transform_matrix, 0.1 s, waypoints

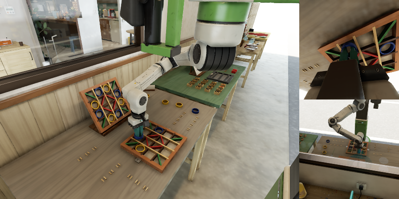R 607 68 42, 0 0 -100, -25 -97 0, 11. Base. Camera 175 571 650, 51 -70 -51, -80 -60 2
matrix: 0.969 -0.249 0.000 0.607 -0.249 -0.969 0.001 0.068 0.000 0.000 -1.000 0.042; gripper: 0.011
base: 0.000 0.000 0.000

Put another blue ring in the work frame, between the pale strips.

matrix: 0.971 -0.239 0.002 0.607 -0.239 -0.971 0.002 0.068 0.001 -0.002 -1.000 0.041; gripper: 0.014
